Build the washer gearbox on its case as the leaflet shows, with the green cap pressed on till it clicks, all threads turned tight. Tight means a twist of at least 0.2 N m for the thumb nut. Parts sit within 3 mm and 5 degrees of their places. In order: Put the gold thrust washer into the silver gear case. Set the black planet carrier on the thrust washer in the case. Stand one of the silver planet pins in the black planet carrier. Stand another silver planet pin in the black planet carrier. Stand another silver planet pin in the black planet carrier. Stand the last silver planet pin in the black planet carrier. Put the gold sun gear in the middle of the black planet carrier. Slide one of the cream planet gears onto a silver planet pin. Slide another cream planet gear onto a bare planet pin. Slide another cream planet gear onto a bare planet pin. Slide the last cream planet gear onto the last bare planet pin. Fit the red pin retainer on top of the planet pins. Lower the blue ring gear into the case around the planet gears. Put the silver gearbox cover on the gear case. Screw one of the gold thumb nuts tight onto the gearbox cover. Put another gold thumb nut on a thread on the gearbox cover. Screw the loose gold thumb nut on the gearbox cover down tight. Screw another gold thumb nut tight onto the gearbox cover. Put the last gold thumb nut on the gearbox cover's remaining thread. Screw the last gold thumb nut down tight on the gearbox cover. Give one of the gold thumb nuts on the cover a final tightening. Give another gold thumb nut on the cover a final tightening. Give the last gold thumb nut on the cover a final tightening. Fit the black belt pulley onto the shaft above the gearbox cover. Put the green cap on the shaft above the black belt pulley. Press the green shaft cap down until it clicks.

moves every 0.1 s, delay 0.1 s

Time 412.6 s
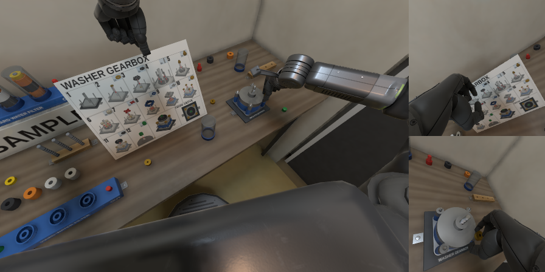C560 R564620370500600500516500599018t516525625i515572626m506543574r491540566l479539559e623559297 L462558344501600500561500421006t517468606i518438608m506456575r490460566l478461559e406511287 E488559

R519500523t499499500i500490498e497496506
R494499526e487500521
R475498515i500499500e484504523
R471498490e493503510
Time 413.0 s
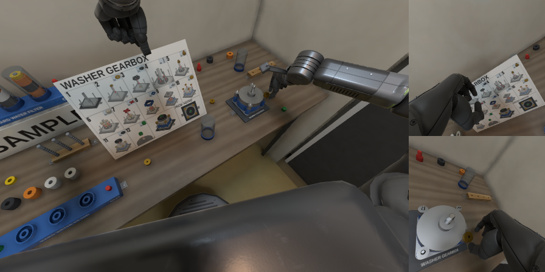C560 R570621376500600500517501599017t514523625i515568625m506543574r491540566l479539559e622558298 L462558344500600500561500421006t517468606i518438608m506456575r490460566l478461559e406511287 E488559

R481497474t507506500
R506499472
R524499483t501502500
R528500506
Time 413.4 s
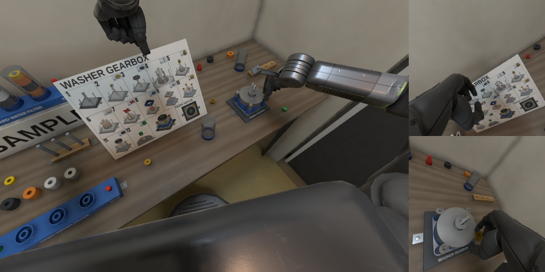C560 R564620370499600500516500599018t516525624i515572626m506543574r491540566l479539559e623558297 L462558344501600500561500421006t517468606i518438608m506456575r490460566l478461559e407511287 E488559

R518500523t499500500i499490499
R493499526
R474498515i500499500
R471498491
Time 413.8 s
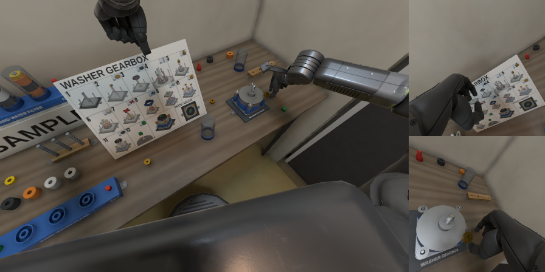C560 R571620375500600500517500599016t515525624i515569626m506543574r491540566l479539559e622558298 L462557344500600500561500421006t517468606i518438608m506456575r490460566l478461559e406511287 E488559

R481497474t507505500i500501500
R505499471t506506500
R524499483t501501500
R528500507
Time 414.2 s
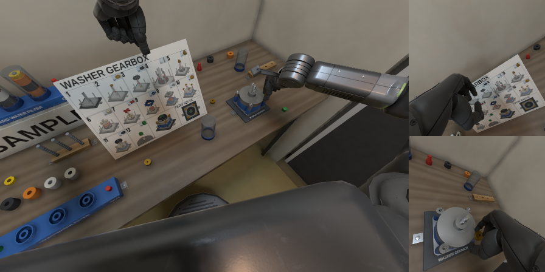C560 R564620370500600500516500599018t516525625i515573626m506543574r491540566l479539559e623559297 L462558344501600500561500421006t517468606i518438608m506456575r490460566l478461559e407511287 E488559

R521500523i499490499
R508499524i500494499
Ri500498500
R498498502
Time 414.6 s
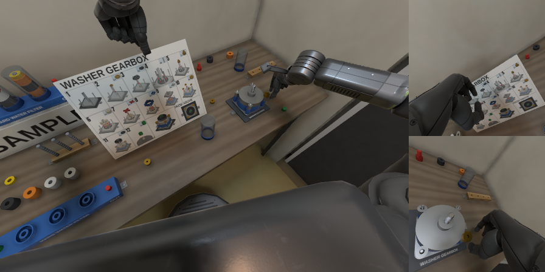C560 R571621376499600499517501599016t515525625i515569626m506543574r491540566l479539559e623558297 L462557344500600500561500421006t517468606i518438608m506456575r490460566l478461559e406511287 E488559

Ri500501500
hold
R492499500
R478499503e489499516
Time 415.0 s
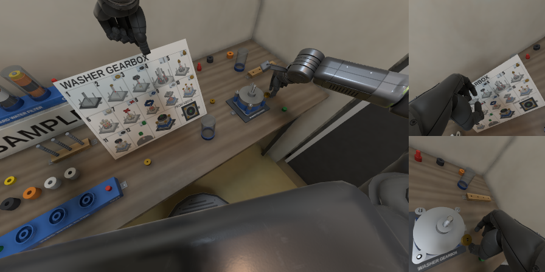C560 R571620376500600500517500599017t514524625i515569626m506543574r491540566l479539559e623558297 L462558344501600500561500421006t517468606i518438608m506456575r490460566l478461559e406511287 E488559

R471499495e489502515
R474498479t507502500e498499503
R492499471t510507499
R516499476t503503499
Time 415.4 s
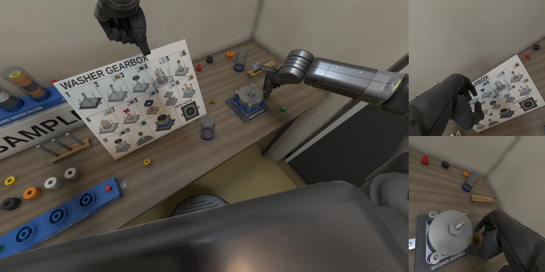C560 R563621374500600500516500599019t513522625i515569626m506543575r491540566l479539559e620559300 L462558344501600500561500421006t517468606i518438608m506456575r490460566l478461559e406511287 E488559

R527499496t500501500
R527500517t499499501i499493499
R506499526i500490499
R482498523t499500500i500497499
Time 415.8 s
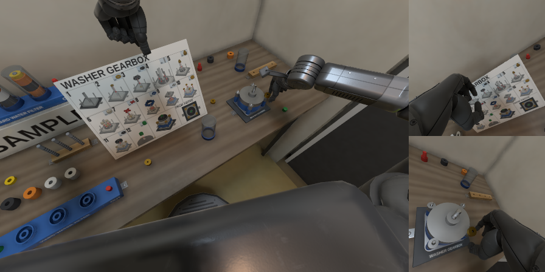C560 R570621371500600500517500599017t516525624i515571626m506543574r491540566l479539559e624557295 L462558344501600500561500421006t517468606i518438608m506456575r490460566l478461559e406511287 E488559

R471499503
R475498480i500501500
R493498471t508508499
R516499475t503503500
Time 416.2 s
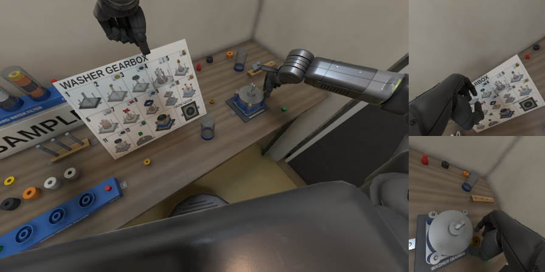C560 R564621376500600499516501599021t511520625i516568625m506543574r491540566l479539559e620559300 L462558344501600500561500421006t517468606i518438608m506456575r490460566l478461559e406511287 E488559

R527499495t500501500i499500500
R526501517t499499500i499493499
R506500526i499490499
R482498523i500497500e484503524
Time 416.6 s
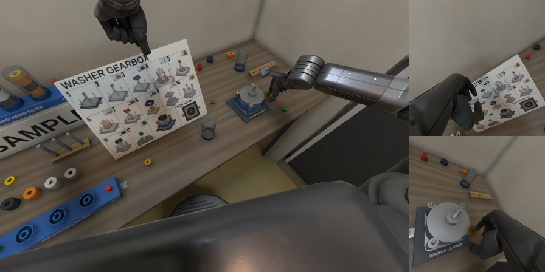C560 R570621370500600500516500599018t516525624i515573626m506543574r491540566l479539559e625558294 L462558344501600500561500421006t517468606i518438608m506456575r490460566l478461559e407511287 E488559

R471498503e488500518
R474497480i500501500e498499503
R493498471t508508500
R517499475t503504500
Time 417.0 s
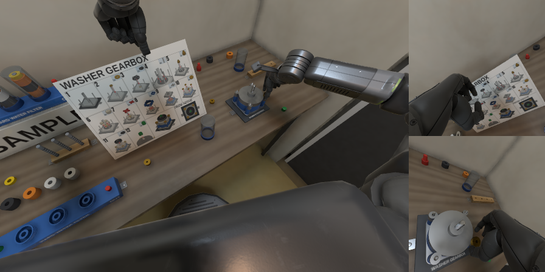C560 R563620374500600500516500599019t513522624i515569626m506543574r491540566l479539559e620559300 L462558344501600500561500421006t517468606i518438608m506456575r490460566l478461559e406511287 E488559

R527499496t500501500
R526500517i499493499
R505499526i500491499
R482498522i500497500
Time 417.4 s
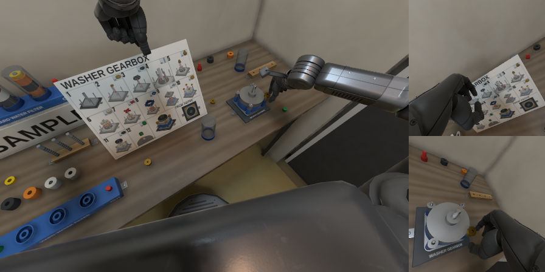C560 R570621370500600500517500599018t516525624i515573626m506543574r491540566l479539559e625558294 L462558344501600500561500421006t517468606i518438608m506456575r490460566l478461559e407511287 E488559

R471499502i500499500
R475498480
R493498471t508507500
R517499475t503503500
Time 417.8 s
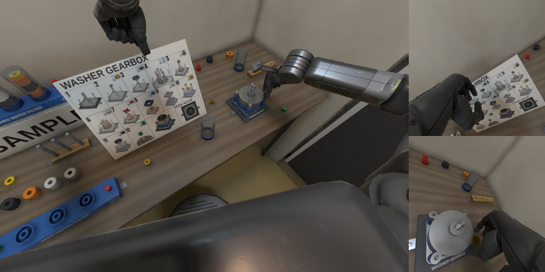C560 R563621374500600500516500599019t513522625i515569626m506543574r491540566l479539559e620559300 L462558344501600500561500421006t517468606i518438608m506456575r490460566l478461559e406511287 E488559

R527499496t500501500i499500500
R527500517i499493499
R506499526t499499500i500490499e491501514
R482498523i500497499e484503524
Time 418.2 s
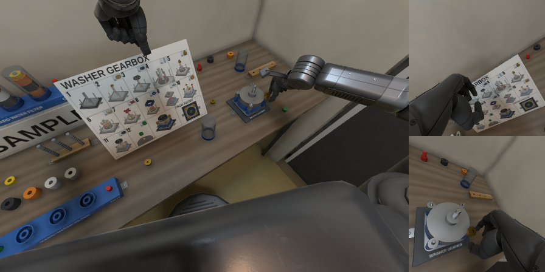C560 R570621371500600500517500599017t515525624i515571626m506543574r491540566l479539559e624558294 L462558344501600500561500421006t517468606i518438608m506456575r490460566l478461559e406511287 E488559

R471499503e487501519
R474499480t504504500i500501500
R493498471t508508499
R517499476t502503499
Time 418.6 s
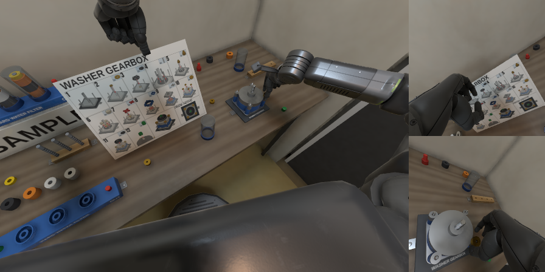C560 R563621374500600500516500599019t513522625i515568625m506543574r491540566l479539559e620559300 L462558344501600500561500421006t517468606i518438608m506456575r490460566l478461559e406511287 E488559

R528499495
R526500517t499499500
R506499526i499491499
R482498523i499497500
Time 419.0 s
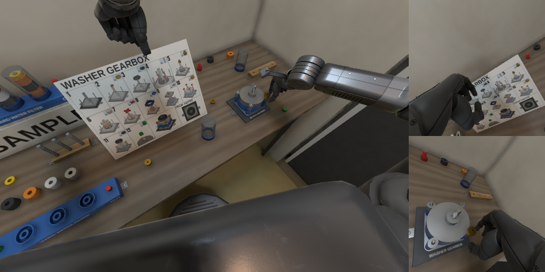C560 R570621371500600500517500599017t515525624i515571626m506543574r491540566l479539559e624558295 L462558344501600500561500421006t517468606i518438608m506456575r490460566l478461559e406511287 E488559

R471499503i500499500
R474498480i500501500
R493498471t507508500
R517499475t503503500
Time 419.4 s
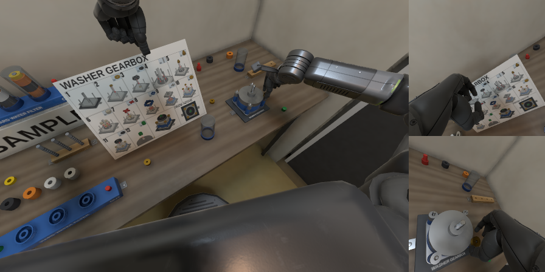C560 R563621374500600500516500599019t513522624i515569626m506543574r491540566l479539559e620559300 L462558344501600500561500421006t517468606i518438608m506456575r490460566l478461559e406511287 E488559

R527499495t501501500
R526500517t500499500i499492499
R505499527i500490498
R482498523i500497499e483503525
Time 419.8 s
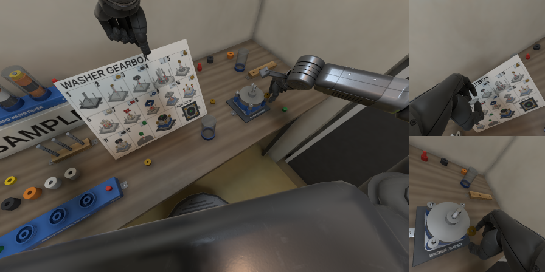C560 R570621371500600500517500599017t516525624i515571626m506543574r491540566l479539559e624558294 L462558344501600500561500421006t517468606i518438608m506456575r490460566l478461559e406511287 E488559

R471498502t499500500e488500518
R475498480i500501501
R493498471t506508500
R517499475t502503500
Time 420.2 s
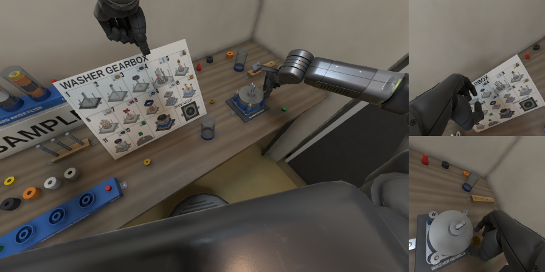C560 R563621374500600500516500599019t513522624i515569625m506543574r491540566l479539559e620558300 L462558344501600500561500421006t517468606i518438608m506456575r490460566l478461559e406511287 E488559

R527499496
R526500517t500499500
R505499526i500490498
R482498522i500497499
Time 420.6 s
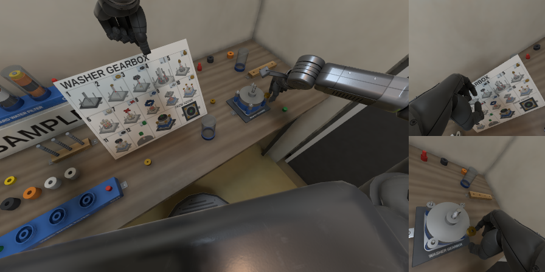C560 R570621371500600500517500599017t515525624i515571626m506543574r491540566l479539559e624557295 L462557343501600500561500421006t517468606i518438608m506456575r490460566l478461559e406510287 E488559

R471499503i499500500
R474498481
R485498473t507508499i500501500
R496498479t502503500
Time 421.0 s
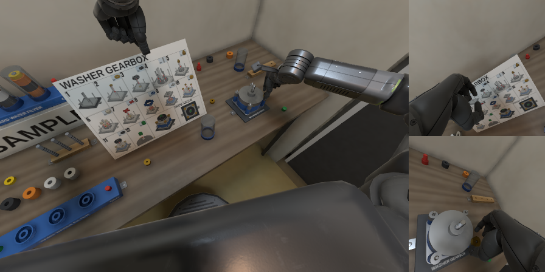C560 R563621374500600500516501599019t514522625i515569625m506543574r491540566l479539559e620559300 L462558344501600500561500421006t517468606i518438608m506456575r490460566l478461559e406511287 E488559

Rt500501500
hold
Ri499496500
R502499498
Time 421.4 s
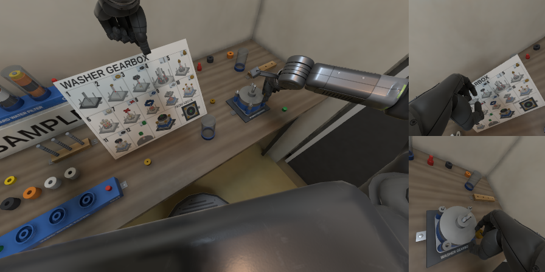C560 R562621369500600500516500599018t516525624i516572626m506543575r491540566l479539559e622559298 L462558344501600500561500421006t517468606i518438608m506456575r490460566l478461559e406511287 E488559

R514499495i499495499
R527500496
R530500509i499494499
R521500523i499488498
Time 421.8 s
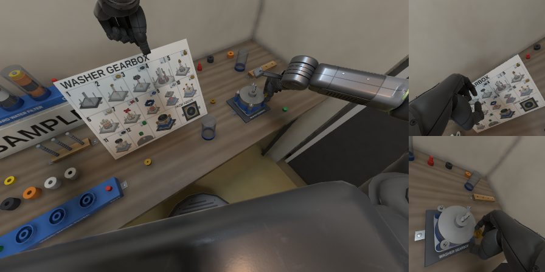C560 R566620369499600500515500599020t515525624i516577626m506543574r491540566l479539559e624558295 L462558343501600500561500421006t517468606i518438608m506456575r490460566l478461559e407510287 E488559

R494498526e486502521
R475498515i500501500e483501525
R471498491e492501511
R480498474t506505500e503499496
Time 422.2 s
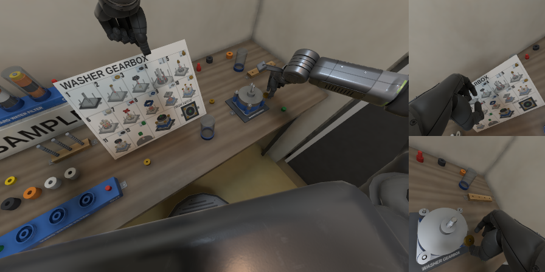C560 R567621377500600499517501599020t509520624i515566625m506543574r491540566l479539559e620559300 L462558344500600500561500421006t517468606i518438608m506456575r490460566l478461559e405511287 E488559

R505499472t505506500e513497481
R524499484t501501500
R529500506
R518500523i499490499
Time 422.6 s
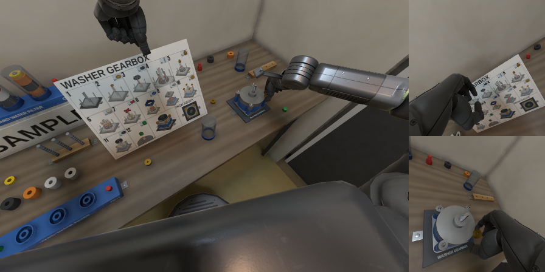C560 R567620369500600500516500599020t516525625i515577626m506543575r491540566l479539559e624558295 L462558343501600500561500421006t517468606i518438608m506456575r490460566l478461559e407511287 E488559

R493499526
R474499515i500499500
R472498490
R480498473501500500500t508504500i500501500
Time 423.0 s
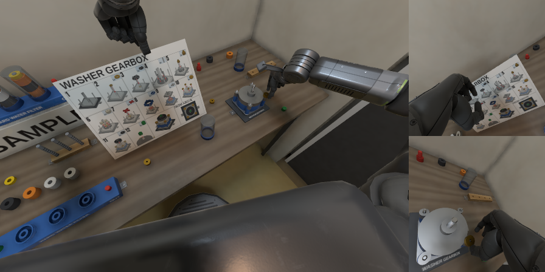C560 R567621377500600499517501599020t507521624i515568625m506543574r491540566l479539559e620559300 L462557344500600500561500421006t517468606i518438608m506456575r490460566l478461559e405511287 E488559

R504498472t508505500
R523499484t502502500
R528500507t500501500
R520501523t499500500i499490499
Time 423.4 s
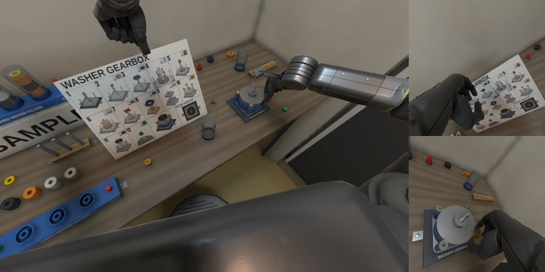C560 R566620369500600501516499599021t516525624i516577626m506543574r491540566l479539559e624558295 L462558343501600500561500421006t517468606i518438608m506456575r490460566l478461559e407511287 E488559

R494498525e487501520
R476498515i500498500
R480498497i500501500
R493498487501497500500t507505500i500501500
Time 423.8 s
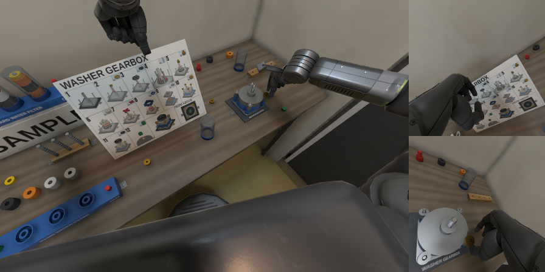C560 R567621377500600499517501599021t509520625i515568625m506543574r491540566l479539559e620559300 L462558344500600500561500421006t517468606i518438608m506456575r490460566l478461559e405511287 E488559

R504498486501482500500t507508499
R504499491500464500500
R502499496500455500500t500501500e511490483
R500499499500456500500t499499500
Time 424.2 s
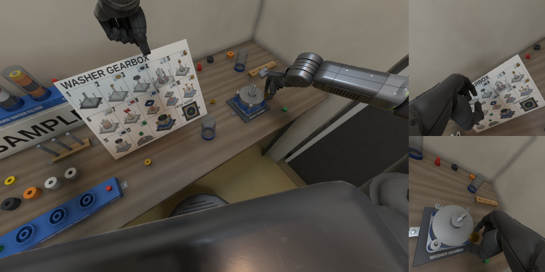C560 R567621373500600500503500600016t516525624i515569625m506543574r491540566l479539559e625558295 L462558344501600500561500421006t517468606i518438608m506456575r490460566l478461559e407511287 E488559

R499498500500460501500
R499498499500461501500t499499500
R499498499501462500500
R500499499501461500500
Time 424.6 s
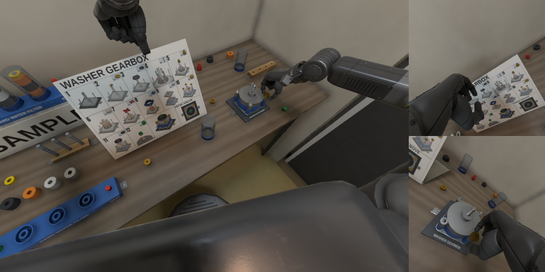C560 R567621373500600499444501583016t515525624i515569625m506543574r491540566l479539559e626555292 L462557344501600500561500421006t517468606i518438608m506456575r490460566l478461559e406511287 E488559

R499499499500462500500
R498498499500474501500
R498498499500487501500
hold
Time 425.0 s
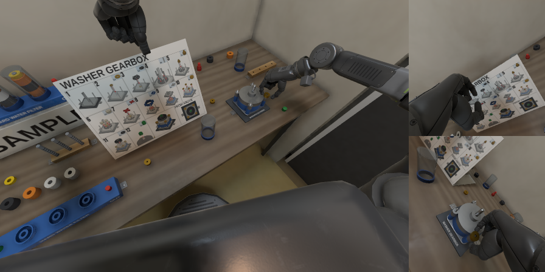C560 R567621373500600500413500550017t515525624i515569625m506543574r491540566l479539559e623557296 L462557344501600500561500421006t517468606i518438608m506456575r490460566l478461559e406511287 E488559

hold
hold
Rt500504500i500495500
hold
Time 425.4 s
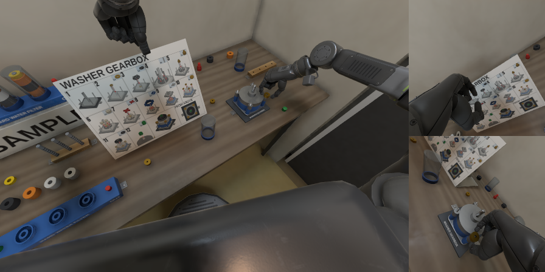C560 R567621373500600500412500547017t515525624i515569625m506543574r491540566l479539559e623557296 L462557344501600500561500421006t517468606i518438608m506456575r490460566l478461559e406511287 E488559

Rt500504500i500495500
R499499498501502499500t500504500i500499500
R500499498500512499500
R500499498500523499500t500499500i500498499
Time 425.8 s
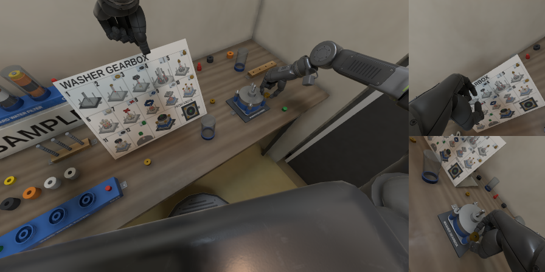C560 R567621373500600500412500548010t515529624i515566626m506543574r491540566l479539559e623557296 L462557344501600500561500421006t517468606i518438608m506456575r490460566l478461559e406511287 E488559

R499499499500530500500t501505499i501490498m500500499r500500499
R499499499501531500500t501512496i502483495m500500497r500500497l500500497
R500499499500532500500t502517494i503480493l501500497
R500499499500530500500m500500497r500500497
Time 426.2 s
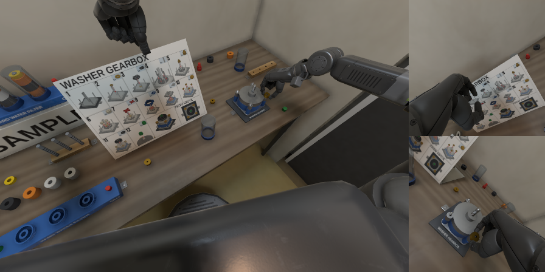C560 R567621373500600500433500574009t515530624i516564626m506543573r491540565l479539558e626556293 L462557344501600500561500421006t517468606i518438608m506456575r490460566l478461559e406511287 E488559

R500498499500521500500t502516495m500500497r500500497l501501498
R500498499m500500497l500500498
Ri502482494m500500497r499500497l500500498
Rm500500497r499500497l500500498
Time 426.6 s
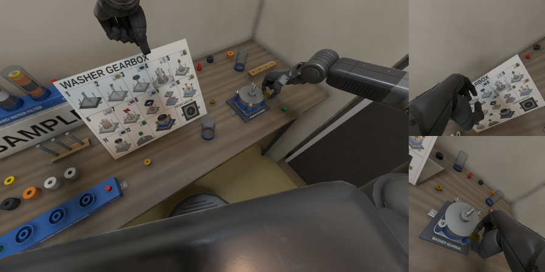C560 R566621373500600500456500590008t515531624i516564625m506544569r491540561l479540555e626556292 L462558344501600500561500421006t517468606i518438608m506456575r490460566l478461559e406511287 E488559

hold
R500498499500506500500m500500497r500501498l500501498
R500499499500517500500e499498502
R500499498500527500500
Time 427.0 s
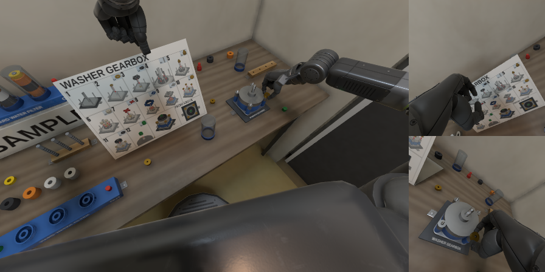C560 R566621373500600500458500591008t515531624i516564625m506544566r490540558l479540553e626556292 L462557344501600500561500421006t517468606i518438608m506456575r490460566l478461559e406510287 E488559

R500498499500532499500m500501498r500501499l500501499
R500498499500533499500
R500498499500532500500
R501498499500526500500t502516495r500501499
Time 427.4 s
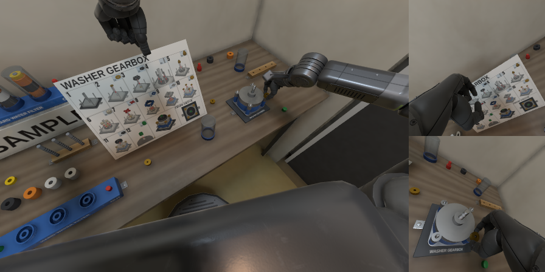C560 R566622373500600500494500600008t515531624i516564625m506544563r490541557l478541551e624557295 L462558344501600500561500421006t517468606i518438608m506456575r490460566l478461559e406511287 E488559

R501498499500515500500
hold
Rt503517495r499501499
hold
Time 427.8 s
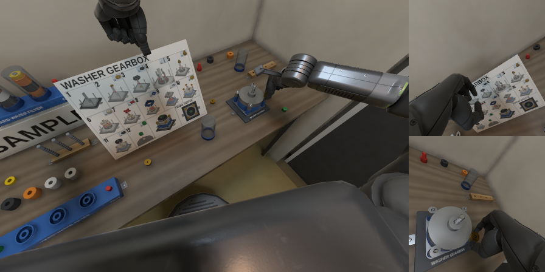C560 R567622373500600500518500598009t514530624i516564625m506545563r490542556l478541551e622558298 L462558344501600500561500421006t517468606i518438608m506456575r490460566l478461559e407511287 E488559

R499499499500500500500
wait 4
Rt504517494r500501500
hold
hold
Rt504517495i502483494
Rt502508498i501492498
R501498498t499500500i501500500
R502498498t500499500i500501500
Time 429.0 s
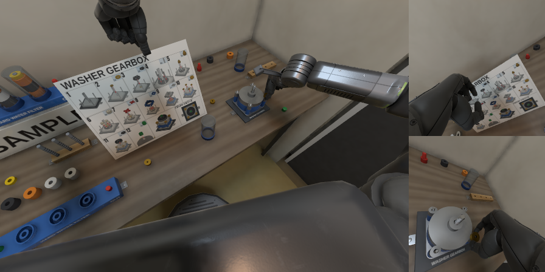C560 R566622373500600500518500598009t514530624i516564625m506545563r490543556l478542551e622558298 L462558344501600500561500421006t517468606i518438608m506456575r490460566l478461559e406511287 E488559

Rt500499500i500501500
Rt500498500i499501500
Rt500497500i500502500
Rt500494500i499506499m500499505r500500503l500499503
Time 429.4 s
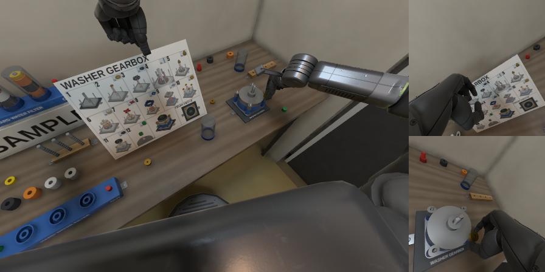C560 R567621373500600500518500598012t514528624i516566626m506545563r490543556l478542551e622558298 L462558344501600500561500421006t517468606i518438608m506456575r490460566l478461559e406511287 E488559

Rt501495500m500500506r500498506
Rm500500506r500499503l501497504
Ri500501500m500500506r500498505l501499504
Rm500499505r500499505l501499504
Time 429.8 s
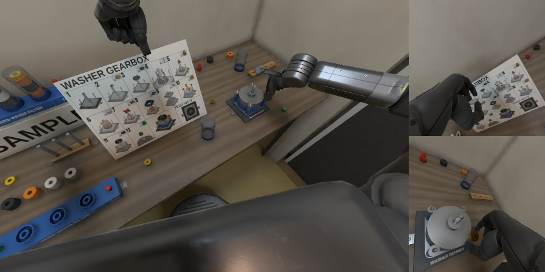C560 R567622373500600500518500598020t515523624i515572625m506544569r490542560l478540555e622558298 L462558344501600500561500421006t517468606i518438608m506456575r490460566l478461559e406511287 E488559

Rm500500502l500501503
R499493499m500500502l500500502
R499484499r500500501
R497473499500499499500
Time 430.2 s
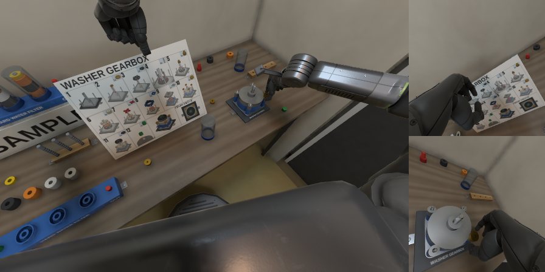C560 R567622373500600500518500598021t515522624i515572625m506543573r490541565l478539559e622558298 L462558344501600500561500421006t517468606i518438608m506456575r490460566l478461559e406511287 E488559

R492466500500497499500
R480465501500492500500
R466467504500486500500
R452479506500480500500
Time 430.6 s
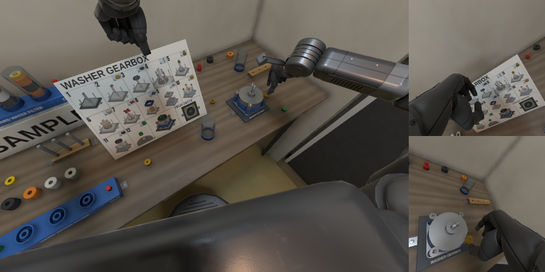C560 R565612373500600500516500599021t515522624i515572625m506543574r490541566l478539559e622555299 L462558344501600500561500421006t517468606i518438608m506456575r490460566l478461559e406511287 E488559

R441495508500476500500e478500528
R437515508500474500500
R438528507500475500500
R441538506500476500500
